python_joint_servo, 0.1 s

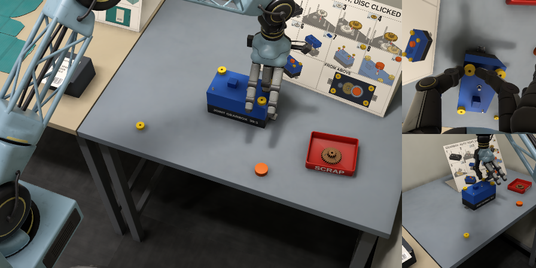R joints 11 50 -30 80 28 57 126, 750 -382 118, 1 0 -100, -99 -12 -1, 19, tips 0 -21 176, 30 126 156, 0 22 177, -30 126 156. Torso joints 485. Base. Camera -259 -683 1291, 52 28 -80, 39 -92 -6
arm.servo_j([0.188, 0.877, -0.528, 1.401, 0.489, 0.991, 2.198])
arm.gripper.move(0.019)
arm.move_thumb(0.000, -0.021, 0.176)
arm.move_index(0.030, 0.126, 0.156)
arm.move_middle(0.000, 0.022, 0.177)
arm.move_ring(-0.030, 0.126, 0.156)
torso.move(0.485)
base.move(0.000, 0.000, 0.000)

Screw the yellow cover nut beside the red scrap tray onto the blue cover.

arm.servo_j([0.132, 0.902, -0.623, 1.403, 0.569, 1.017, 2.559])
arm.gripper.move(0.005)
arm.move_thumb(0.000, -0.011, 0.173)
arm.move_middle(0.000, 0.014, 0.173)
arm.move_ring(-0.030, 0.125, 0.156)
